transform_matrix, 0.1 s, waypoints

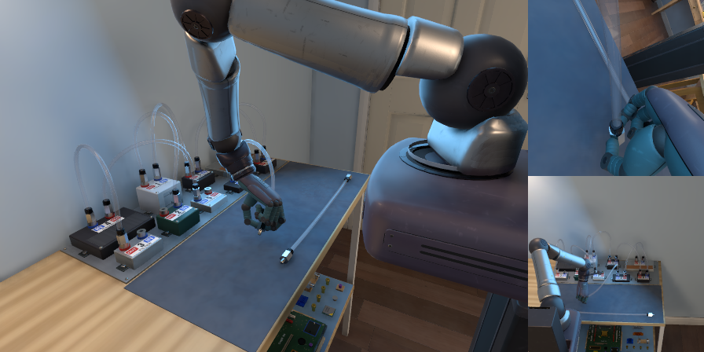R 411 -47 27, 1 32 -95, -96 -27 -10, 5, tips 20 32 107, 18 60 108, 6 43 68, -10 40 60, -21 40 54. Base. Camera 82 497 451, 46 -79 -40, -87 -49 -3
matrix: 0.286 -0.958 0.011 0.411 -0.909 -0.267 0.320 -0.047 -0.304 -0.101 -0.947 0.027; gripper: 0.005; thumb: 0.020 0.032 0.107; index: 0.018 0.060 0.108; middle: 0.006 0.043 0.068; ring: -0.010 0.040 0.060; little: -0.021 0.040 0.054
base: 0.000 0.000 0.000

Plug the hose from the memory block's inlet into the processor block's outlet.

matrix: 0.290 -0.957 0.012 0.411 -0.908 -0.271 0.319 -0.047 -0.302 -0.103 -0.948 0.033; gripper: 0.000; thumb: 0.021 0.057 0.089; index: 0.024 0.035 0.090; middle: 0.006 0.043 0.065; ring: -0.010 0.041 0.058; little: -0.021 0.040 0.053
